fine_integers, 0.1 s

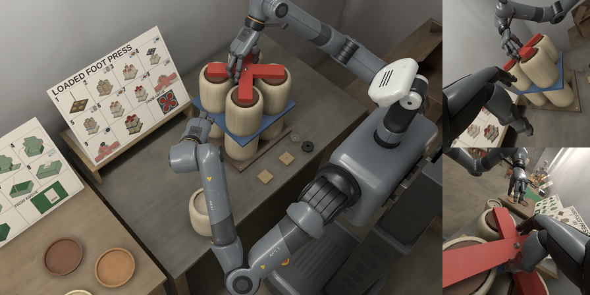R 546 -10 347, -14 3 -99, 5 100 3, 74, tips 17 7 124, 28 99 126, 6 95 125, -14 43 56. L 467 259 317, 23 -27 -94, -50 79 -35, 96, tips 17 13 122, 29 -106 123, 6 -107 124, -13 -40 66. Base. Camera -72 740 1399, 37 -38 -84, -72 -70 0
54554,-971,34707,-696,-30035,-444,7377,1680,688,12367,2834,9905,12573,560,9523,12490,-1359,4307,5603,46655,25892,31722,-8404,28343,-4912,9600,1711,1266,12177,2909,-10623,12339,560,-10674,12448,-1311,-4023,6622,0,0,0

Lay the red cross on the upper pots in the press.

54504,-889,34390,-676,-30044,-451,5915,1856,2940,12171,3031,9576,12681,360,8111,12371,-1343,4263,5641,46616,25895,31741,-8401,28336,-4914,9600,1722,1265,12179,2943,-10576,12294,560,-10681,12449,-1327,-4021,6629,4,-1,1
